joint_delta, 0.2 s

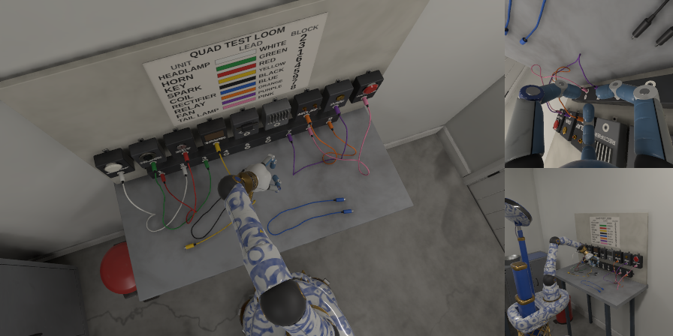R joints -36 24 -28 97 -34 57 11, 573 -33 143, 27 -59 -76, 94 33 8, 26, tips 0 -21 133, 18 10 133, -18 10 132. Torso joints 477. Base. Camera 258 134 1225, 30 -10 -95, -31 -95 0

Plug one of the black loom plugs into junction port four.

R569486576518457483282501t500499500i500500500m501500500 T499
